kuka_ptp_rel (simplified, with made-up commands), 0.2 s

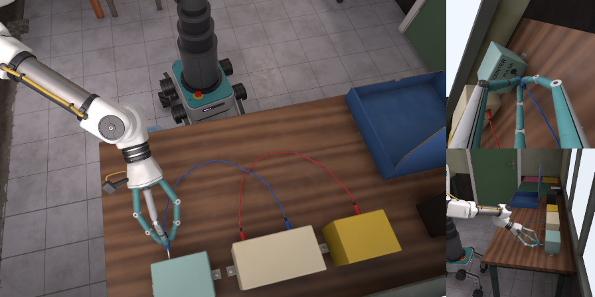R joints 102 61 -117 101 -149 42 81, 731 -345 51, 79 -7 -61, -60 6 -79, 7, tips 0 -7 199, 10 4 199, -11 4 199. Torso joints 275. Base. Camera 887 -261 781, -40 17 -90, 39 92 0

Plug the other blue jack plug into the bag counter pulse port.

PTP_REL {A1 -0.17, A2 -0.73, A3 0.13, A4 -1.54, A5 0.73, A6 -0.75, A7 -0.63}
GRIP(0.0)
SET_index({index_x 0.0, index_y 1.0, index_z 0.0})
